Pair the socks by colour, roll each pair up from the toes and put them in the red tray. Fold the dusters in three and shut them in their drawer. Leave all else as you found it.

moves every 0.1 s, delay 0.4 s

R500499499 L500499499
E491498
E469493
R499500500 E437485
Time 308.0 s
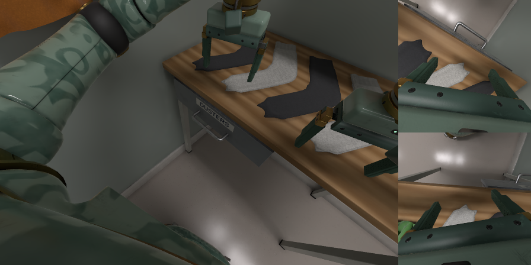C557 R559565275499600500413499550110e613528230 L515560332500600501413500550110e449536331 E529558

E404478
E376471
E359467
E354466
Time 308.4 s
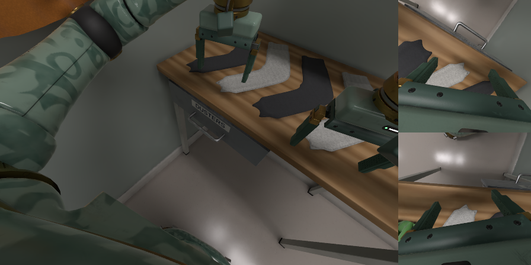C556 R554566281499600500409499540110e612528242 L504560333500600500408500540110e439536326 E523556

E362468
E383473
E415480
hold
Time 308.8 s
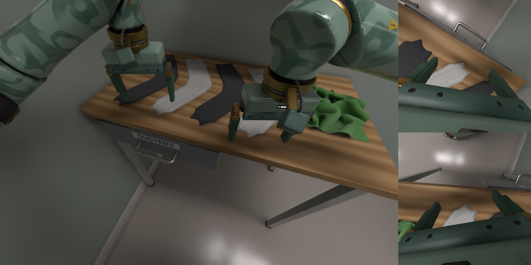C549 R518569302499600500401499486110e588531300 L448563321500600500401500486110e397539280 E491549

hold
hold
hold
hold
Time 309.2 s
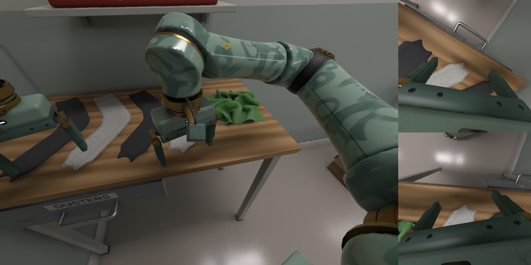C543 R486571304499600499415499447110e550533330 L414565292500600500415500447110e384541234 E467543

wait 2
E504496
E524476
E554445
E584416
E598402
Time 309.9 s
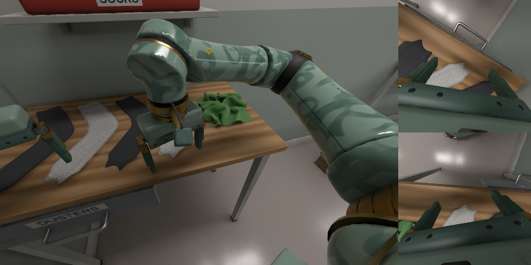C543 R484571304499600499417499445110e548533332 L412566290500600500417500445110e384541231 E466543

E590410
E561439
hold
hold
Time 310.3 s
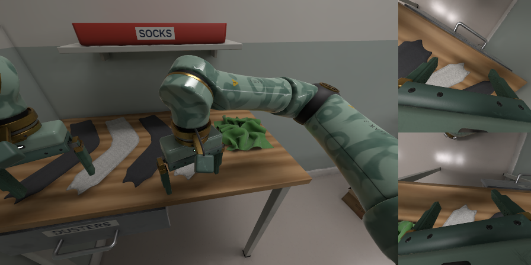C530 R501577302499600499406499465110e570539315 L429571305500600500406500465110e388547253 E479530

hold
hold
hold
hold
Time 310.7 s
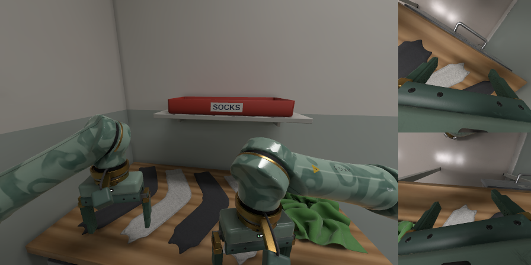C515 R521584297499600500401499490110e591546293 L452578318500600500401500490110e399554279 E494515

hold
R500498499 L500500500
R501497499e501494498
R500495499e502489497 L500500499
R500493499e501487496 Le501500497
R500492499e501487496 Le502501497
R501490499e501485495 L500500500e503501496
